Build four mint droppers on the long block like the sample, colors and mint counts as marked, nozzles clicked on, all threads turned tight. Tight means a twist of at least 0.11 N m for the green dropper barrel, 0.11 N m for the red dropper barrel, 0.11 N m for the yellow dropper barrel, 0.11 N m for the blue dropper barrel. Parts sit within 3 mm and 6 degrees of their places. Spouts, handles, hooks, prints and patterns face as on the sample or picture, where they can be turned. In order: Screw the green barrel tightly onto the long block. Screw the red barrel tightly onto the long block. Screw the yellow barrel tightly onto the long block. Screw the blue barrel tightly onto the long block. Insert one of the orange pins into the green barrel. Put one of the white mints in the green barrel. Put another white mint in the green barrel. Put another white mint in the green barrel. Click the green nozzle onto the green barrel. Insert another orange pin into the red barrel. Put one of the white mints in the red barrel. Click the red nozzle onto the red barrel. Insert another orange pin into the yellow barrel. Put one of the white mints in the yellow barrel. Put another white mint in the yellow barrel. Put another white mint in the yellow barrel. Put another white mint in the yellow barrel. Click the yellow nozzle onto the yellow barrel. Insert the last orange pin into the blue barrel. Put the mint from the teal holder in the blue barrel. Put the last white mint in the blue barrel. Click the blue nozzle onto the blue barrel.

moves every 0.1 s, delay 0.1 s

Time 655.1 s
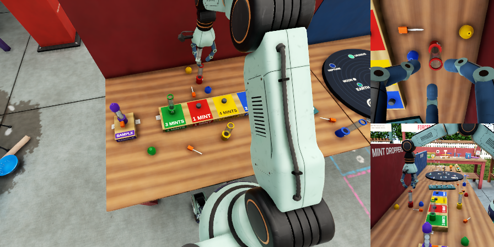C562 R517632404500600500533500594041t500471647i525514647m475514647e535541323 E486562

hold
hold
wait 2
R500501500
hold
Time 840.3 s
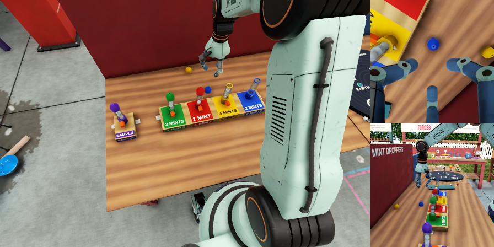C562 R528633391499600503475496597048t500468646i528516646m472516646e541527312 E486562

R467526544504500501500
R468528544504500501500
R469528543503500501500
R472525539503500501500
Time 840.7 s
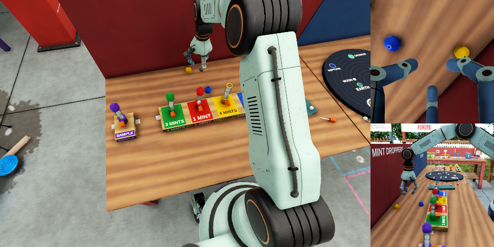C562 R514644411499600507475493596048t500468646i528516646m472516646e534546326 E486562

R477521532503500501500
R485514522
R491508513502500500500
R496503506
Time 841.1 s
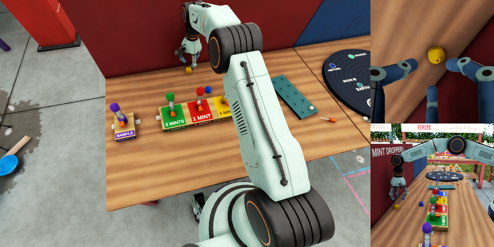C562 R505652422498600509475491596048t500468646i528516646m472516646e528566335 E486562

hold
R501501500
hold
R500501500
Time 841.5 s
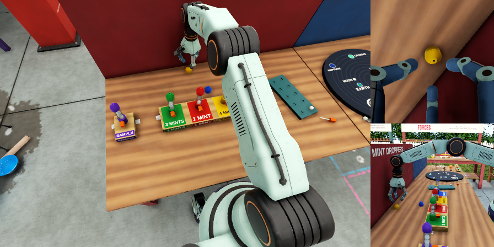C562 R505653423498599510475490596048t500468646i528516646m472516646e528569336 E486562

R498507500
R497515500
R497524501
R498528502
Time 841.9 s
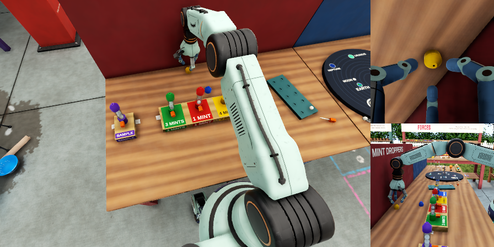C562 R504657423498599510475490596048t500468646i528516646m472516646e527570336 E486562

R499524502
R499515502t500506500i495497500m504497500
R500506501501500501500t500512500i490494500m510494500
R500503500t500512500i490494500
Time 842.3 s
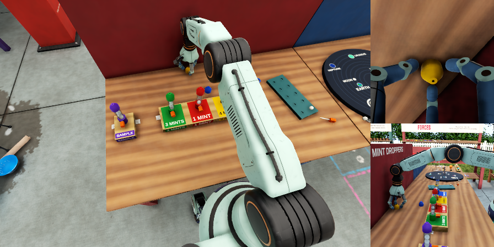C562 R503666424498599510475490596043t500471646i525515646m474515646e527577338 E486562

Rt500501500i499499500m501499500
Rt500508496i488493494m511494494
Rt500521489i474485483m526485484
Rt500531482i464480472m536479473
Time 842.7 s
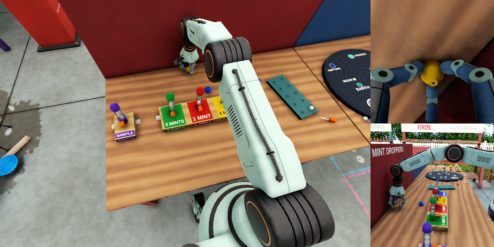C562 R503666424497599511475489596028t500478646i519511646m480511645e527577338 E486562

hold
hold
R501493497m534480474
R503484492
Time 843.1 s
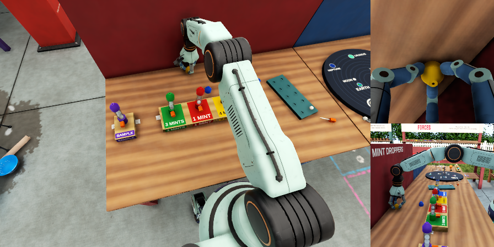C562 R503666424497599511475489596026t500480645i519511645m481511645e527577338 E486562

R508473481499500500500
R514466469
R520463461499500499500
R524463458498500499500
